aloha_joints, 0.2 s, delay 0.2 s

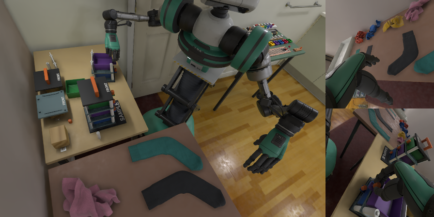R joints -39 37 52 126 88 -85 -64, 269 -410 927, 8 -6 -99, 56 83 -1, 7, tips 15 34 124, 24 56 126, 7 57 125, -10 43 56, -22 42 51. L joints -2 44 39 127 56 -98 3, 381 430 1045, 0 0 -100, -100 0 0, 96, tips 15 12 123, 21 -106 124, 4 -106 126, -13 -107 122, -28 -104 102. Torso joints 295. Base. Camera 833 204 1599, -56 -22 -80, -58 80 18
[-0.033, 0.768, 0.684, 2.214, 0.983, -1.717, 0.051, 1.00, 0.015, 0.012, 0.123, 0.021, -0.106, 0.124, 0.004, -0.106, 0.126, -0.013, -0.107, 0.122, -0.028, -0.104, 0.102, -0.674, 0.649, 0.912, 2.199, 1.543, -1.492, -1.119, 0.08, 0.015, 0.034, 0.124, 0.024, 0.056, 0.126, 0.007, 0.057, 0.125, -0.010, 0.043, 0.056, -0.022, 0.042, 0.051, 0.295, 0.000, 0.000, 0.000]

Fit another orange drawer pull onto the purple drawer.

[-0.032, 0.768, 0.684, 2.214, 0.983, -1.717, 0.052, 1.00, 0.015, 0.012, 0.123, 0.021, -0.106, 0.124, 0.004, -0.106, 0.126, -0.013, -0.107, 0.122, -0.028, -0.104, 0.102, -0.670, 0.635, 0.913, 2.190, 1.559, -1.490, -1.137, 0.00, 0.017, 0.050, 0.119, 0.022, 0.048, 0.123, 0.006, 0.050, 0.122, -0.010, 0.043, 0.056, -0.022, 0.042, 0.050, 0.295, 0.000, 0.000, 0.000]
